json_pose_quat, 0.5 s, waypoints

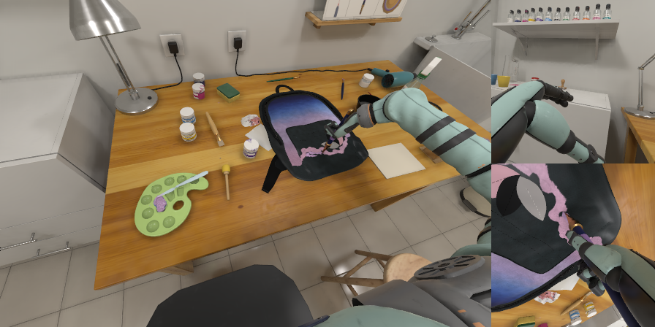R 530 -423 120, 89 30 -33, -44 46 -77, 0, tips 59 77 67, 19 41 53, 4 38 45. L 341 449 119, 74 -52 -43, -67 -62 -41, 81, tips 13 10 103, 18 -89 104, 3 -89 105. Base. Head -17 44. Camera 181 -24 523, 52 -21 -83, -29 -96 6
{"right": {"position": [0.530, -0.423, 0.120], "rotation": [0.548, -0.489, 0.654, -0.181], "gripper": 0.000, "thumb": [0.059, 0.077, 0.067], "index": [0.019, 0.041, 0.053], "middle": [0.004, 0.038, 0.045]}, "left": {"position": [0.341, 0.449, 0.119], "rotation": [0.038, 0.725, -0.436, 0.532], "gripper": 0.081, "thumb": [0.013, 0.010, 0.103], "index": [0.018, -0.089, 0.104], "middle": [0.003, -0.089, 0.105]}, "base": [0.000, 0.000, 0.000], "head": [-0.297, 0.768]}

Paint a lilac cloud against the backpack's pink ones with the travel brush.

{"right": {"position": [0.530, -0.422, 0.141], "rotation": [0.551, -0.489, 0.651, -0.184], "thumb": [0.054, 0.080, 0.067], "index": [0.019, 0.041, 0.052], "middle": [0.004, 0.039, 0.044]}, "left": {"position": [0.342, 0.450, 0.119], "rotation": [0.039, 0.724, -0.436, 0.533]}, "head": [-0.299, 0.768]}
